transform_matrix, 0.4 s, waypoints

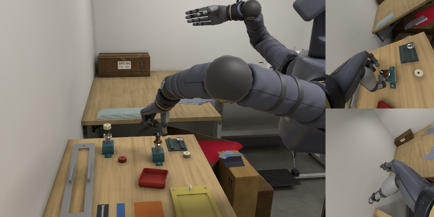R 462 -292 462, 91 37 -17, 37 -93 -4, 96, tips 15 -12 123, 21 106 124, 4 106 125, -13 107 122, -28 104 102. L 535 51 97, 3 -3 -100, -66 75 -4, 15, tips 17 -26 106, 17 -68 107, 6 -43 74, -10 -40 66, -21 -39 60. Base. Camera 345 1055 545, 16 -93 -33, -98 -17 1
right matrix: 0.176 0.366 0.914 0.462 0.023 -0.929 0.368 -0.292 0.984 -0.044 -0.172 0.462; gripper: 0.096; thumb: 0.015 -0.012 0.123; index: 0.021 0.106 0.124; middle: 0.004 0.106 0.125; ring: -0.013 0.107 0.122; little: -0.028 0.104 0.102
left matrix: -0.750 -0.660 0.030 0.535 -0.661 0.750 -0.029 0.051 -0.003 -0.041 -0.999 0.097; gripper: 0.015; thumb: 0.017 -0.026 0.106; index: 0.017 -0.068 0.107; middle: 0.006 -0.043 0.074; ring: -0.010 -0.040 0.066; little: -0.021 -0.039 0.060
base: 0.000 0.000 0.000

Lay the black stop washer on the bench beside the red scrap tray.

left matrix: -0.752 -0.659 0.030 0.535 -0.660 0.751 -0.032 0.051 -0.001 -0.044 -0.999 0.084; gripper: 0.014; index: 0.017 -0.067 0.108; middle: 0.006 -0.044 0.074; ring: -0.010 -0.040 0.067
